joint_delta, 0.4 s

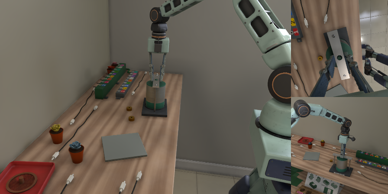R joints 40 40 8 77 -5 64 -134, 507 -334 1019, 0 1 -100, -98 -22 0, 29. Torso joints 394. Base. Camera 267 733 1391, 24 -88 -40, -96 -28 3

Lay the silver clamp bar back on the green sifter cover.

R499502500506499491502491 B500500500
